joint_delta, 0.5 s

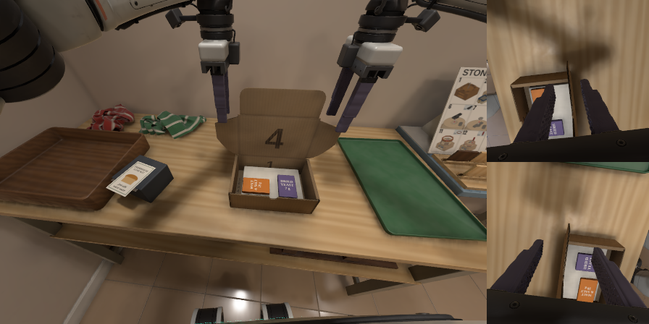R joints 119 40 -104 77 -69 101 -45, 514 -267 232, -2 0 -100, -99 15 2, 73. L joints 114 -1 -101 44 -65 100 -53, 556 29 231, -2 1 -100, 99 -12 -2, 39. Torso joints 288. Base. Head -3 46. Camera 150 -4 458, 69 -4 -72, -5 -100 0

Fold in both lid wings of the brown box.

R465521492544478456516463 L470528492568486453532497 B500500500
